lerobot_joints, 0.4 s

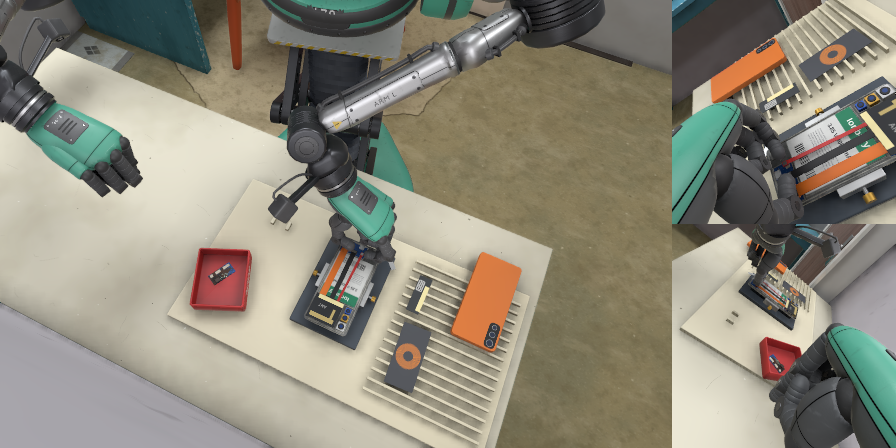R joints 88 64 -57 95 119 -74 -44, 536 -207 129, 5 19 -98, 27 94 20, 0, tips 21 44 80, 18 47 124, 6 44 74, -10 40 67, -23 39 60. L joints 136 20 -125 100 90 -91 148, 550 130 34, 14 -4 -99, -25 -97 0, 6, tips 18 -32 106, 18 -62 108, 6 -43 74, -10 -40 66, -21 -39 60. Torso joints 165. Base. Camera 836 132 720, -43 -6 -90, -18 98 2
{"right_j1.pos": 88.3, "right_j2.pos": 63.6, "right_j3.pos": -57.1, "right_j4.pos": 95.3, "right_j5.pos": 118.6, "right_j6.pos": -74.2, "right_j7.pos": -43.9, "right_grip.pos": 0, "right_thumb_x.pos": 21.5, "right_thumb_y.pos": 44.2, "right_thumb_z.pos": 80.5, "right_index_x.pos": 17.6, "right_index_y.pos": 46.8, "right_index_z.pos": 124.2, "right_middle_x.pos": 6.0, "right_middle_y.pos": 43.7, "right_middle_z.pos": 74.2, "right_ring_x.pos": -10.3, "right_ring_y.pos": 40.3, "right_ring_z.pos": 66.6, "right_little_x.pos": -22.5, "right_little_y.pos": 38.6, "right_little_z.pos": 60.2, "left_j1.pos": 135.5, "left_j2.pos": 20.2, "left_j3.pos": -125.4, "left_j4.pos": 100.0, "left_j5.pos": 89.6, "left_j6.pos": -90.6, "left_j7.pos": 148.2, "left_grip.pos": 7, "left_thumb_x.pos": 17.5, "left_thumb_y.pos": -31.6, "left_thumb_z.pos": 105.9, "left_index_x.pos": 18.3, "left_index_y.pos": -62.5, "left_index_z.pos": 107.7, "left_middle_x.pos": 5.9, "left_middle_y.pos": -43.4, "left_middle_z.pos": 74.1, "left_ring_x.pos": -9.6, "left_ring_y.pos": -40.2, "left_ring_z.pos": 66.2, "left_little_x.pos": -21.4, "left_little_y.pos": -39.0, "left_little_z.pos": 59.9, "t1.pos": 164.6, "forward.pos": 0.0, "left.pos": 0.0, "turn_left.pos": 0.0}

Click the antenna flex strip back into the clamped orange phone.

{"right_j1.pos": 88.1, "right_j2.pos": 63.5, "right_j3.pos": -57.2, "right_j4.pos": 95.2, "right_j5.pos": 118.5, "right_j6.pos": -74.1, "right_j7.pos": -44.1, "right_grip.pos": 0, "right_thumb_x.pos": 21.4, "right_thumb_y.pos": 44.4, "right_thumb_z.pos": 80.6, "right_index_x.pos": 17.4, "right_index_y.pos": 47.5, "right_index_z.pos": 124.8, "right_middle_x.pos": 6.0, "right_middle_y.pos": 43.7, "right_middle_z.pos": 74.2, "right_ring_x.pos": -10.3, "right_ring_y.pos": 40.3, "right_ring_z.pos": 66.5, "right_little_x.pos": -22.3, "right_little_y.pos": 38.6, "right_little_z.pos": 60.4, "left_j1.pos": 135.2, "left_j2.pos": 19.8, "left_j3.pos": -125.9, "left_j4.pos": 99.9, "left_j5.pos": 89.4, "left_j6.pos": -89.8, "left_j7.pos": 148.9, "left_grip.pos": 7, "left_thumb_x.pos": 17.6, "left_thumb_y.pos": -31.6, "left_thumb_z.pos": 106.5, "left_index_x.pos": 18.2, "left_index_y.pos": -62.6, "left_index_z.pos": 107.7, "left_middle_x.pos": 6.3, "left_middle_y.pos": -43.4, "left_middle_z.pos": 74.1, "left_ring_x.pos": -10.1, "left_ring_y.pos": -40.2, "left_ring_z.pos": 66.1, "left_little_x.pos": -21.1, "left_little_y.pos": -39.3, "left_little_z.pos": 60.0, "t1.pos": 165.8, "forward.pos": 0.0, "left.pos": 0.0, "turn_left.pos": 0.0}
